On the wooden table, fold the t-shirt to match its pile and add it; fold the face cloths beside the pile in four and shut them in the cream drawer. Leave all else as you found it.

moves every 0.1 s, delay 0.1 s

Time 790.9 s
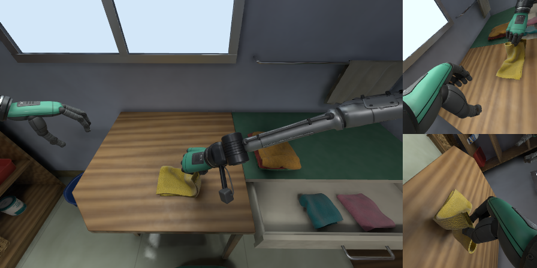C544 R496619321506594534400504507000t516535625i517550624m507545563r490543556l478542551e589526291 L408583330526597501427520435060t515491625i521416625m504416625r487416621l472413609e374536233 E500541

R484500501500499493500
R484501501500499493500e468489508
R484502501499499493500
R484503501499499493500
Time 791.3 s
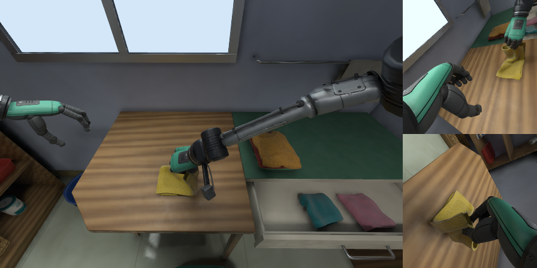C545 R490619322515593534401515505000t516535625i517550624m507545563r490543556l478542551e575521295 L408583329526597501427520435060t515491625i521416625m504416625r487416621l472413609e374535233 E500541

R484503501500499493500e476502504
R485507500500499493500e481513505
R485508500500499494500e484516504
R485512499499499494500e484521504
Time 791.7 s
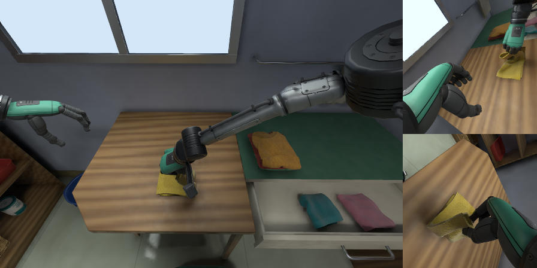C545 R483621322525591533403525503000t516535625i517550624m507545563r490543556l478542551e564521297 L408583330526597501427520435060t515491625i521416625m504416625r487416621l472413609e374535233 E500541

R484507502500498494500e485518502
R486512500499498493500e484523502
R487509501500499493500e483522501
R488511500500499494500e483522500
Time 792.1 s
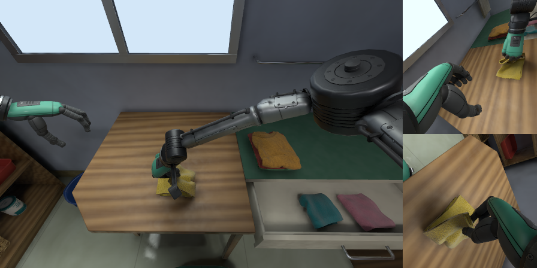C544 R477626323533589532406534501000t516535625i517550624m507545563r490543556l478542551e557531299 L408583330526597501427520435060t515491625i521416625m504416625r487416621l472413609e374536233 E500541

R488510501500499494500e484522498
R488510500500499494500e484523497
R488511500500499494500e483523496
R489512500500499494500e483522495
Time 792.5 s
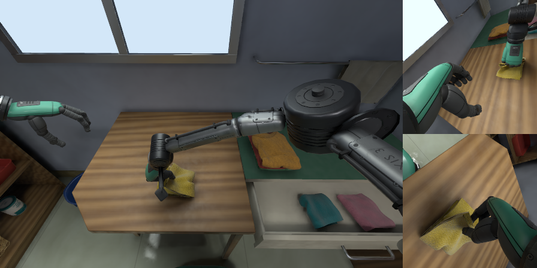C544 R472631323541585532410543500000t516535625i517550624m507545563r490543556l478542551e550541298 L408583330526597501427520435060t515491625i521416625m504416625r487416621l472413609e374536233 E500541

R489512501500499494500e483522493
R490513501500499494500e482522492
R491514500500499495500e482520491
R492511500500499496500e486516492
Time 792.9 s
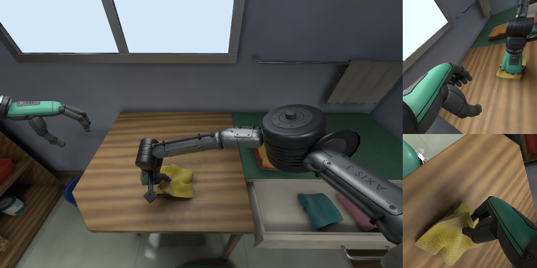C544 R468636323548582532414551498000t516535625i517550624m507545563r490543556l478542551e542551295 L408583330526597501427520435060t515491625i521416625m504416625r487416621l472413609e374536233 E500541

R495507500501499497500e489512494
R497504500
hold
R501500500500500500500
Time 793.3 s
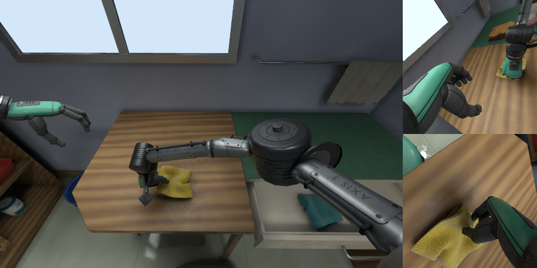C544 R466639323551580533416554498000t516535625i517550624m507545563r490543556l478542551e537556292 L408583330526597501427520435060t515491625i521416625m504416625r487416621l472413609e374536233 E500541

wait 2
Rt504539481i507470482
Rt502530487i504478488m500500502r499499502l500499501
Rt500513495i501495497m500500504r500499504l501498505
Rt499501499i499508501m500498508r500497508l500499506
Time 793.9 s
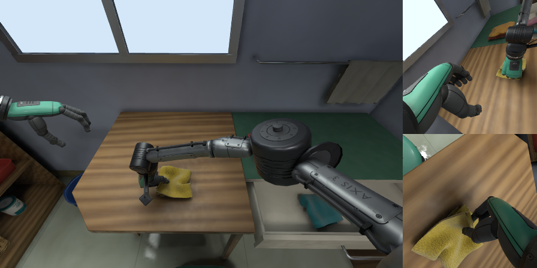C544 R466639323551580533416554497000t516535625i517550625m507545564r490543557l478541551e537556292 L408583330526597501427520435060t515491625i521416625m504416625r487416621l472413609e374536233 E500541

Rt499499499i498509501m499499509r500499505l501498507
Ri499508501
Ri499505500m500500502r500500502
Ri500501500m500500501
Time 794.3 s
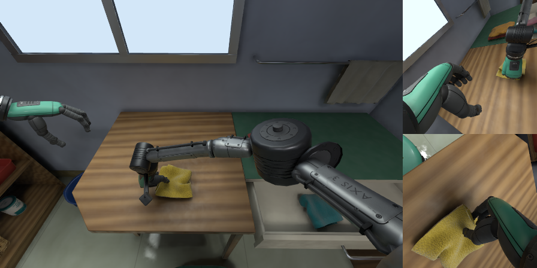C544 R466639323551580533416554497002t515534624i516560626m506544573r490541563l479539559e537556292 L408583330526597501427520435060t515491625i521416625m504416625r487416621l472413609e374536233 E500541

Rt500499500r500500502l500500501
Rm500500501r500500502
Rt500497501i500502500
Rr500499501
R499499500t500497500i499503500e500504499
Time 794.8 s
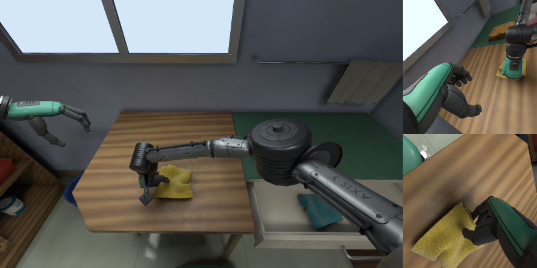C544 R466639323551580533416554498005t515532624i516561625m506544574r490541566l478539560e537556292 L408583330526597501427520435060t515491625i521416625m504416625r487416621l472413609e374536233 E500541

R496497500t500495500i499505500e498507497
R492495500t500498500i499502500e494507496
R484493499t500496500i500505500e486507493
R477493499t500498500i500502500e479508490
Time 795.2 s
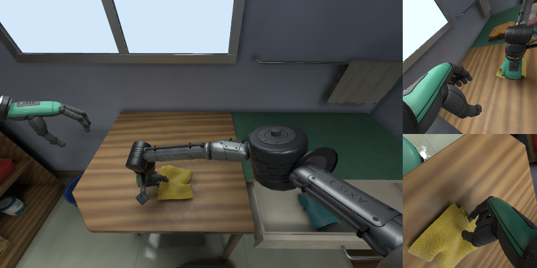C544 R464638323551580533416555498011t515528625i515565625m506544574r490540566l478539560e536558291 L408583330526597501427520435060t515491625i521416625m504416625r487416621l472413609e374536233 E500541

R477491500499501501500t500497500i500504500e481508489
R481487500498502503500i500502500e489506492
R487481499498502506500t501498500i500502500e501505498
R491476498497502508500i500502500e510504502
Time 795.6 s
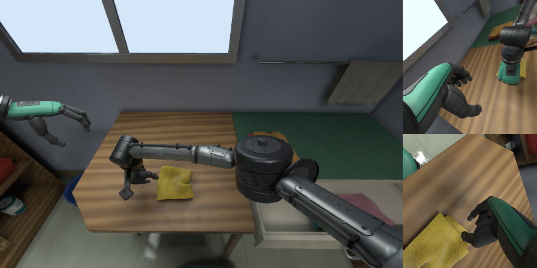C544 R455633323549582530414552498015t515526625i515568625m506544574r490540566l478539560e529561287 L408583330526597501427520435060t515491625i521416625m504416625r487416621l472413609e374536233 E500541

R497476499497503510500t500498500e517503506
R502478500497503510500t500498500i500502500
R509479500497502511500
R514479499497502511500t500498500i500502500e536498510
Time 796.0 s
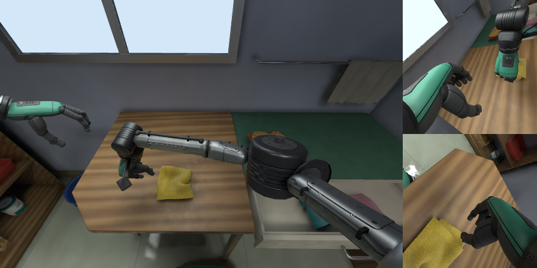C544 R453623322537589525408539499018t515524625i515570625m506544574r490540566l478539560e536563289 L408583330526597501427520435060t515491625i521416625m504416625r487416621l472413609e374536233 E500541

R519480499497502511500e539498509
R523480500497502511500t500498500i500502500e541500505
R526482499496502511500
R527483499496502511500t500498500i500502500
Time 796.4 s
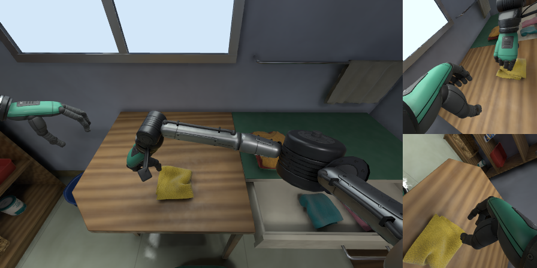C544 R461615322522595520402522501021t515522624i515572626m506544574r490540566l478539560e553563293 L408583330526597501427520435060t515491625i521416625m504416625r487416621l472413609e374536233 E500541

R528487500497502511500
R528490500497502510500t500498500i500502500
R527493500496502510500
R525497500496501511500t500498500
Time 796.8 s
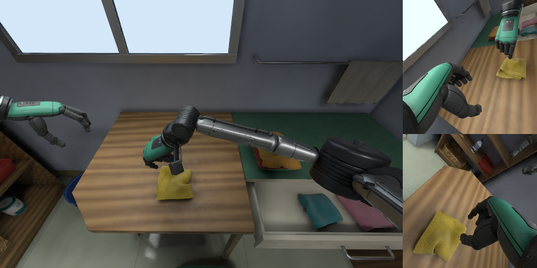C544 R473610322506599516400506503024t515520624i515574626m506544574r490540566l478539560e571565290 L408583330526597501427520435060t515491625i521416625m504416625r487416621l472413609e374536233 E500541

R525499501497500512500
R525501501497500512500t500498500i499502500
R525502501497500512500
R524503501497499512500t500498500
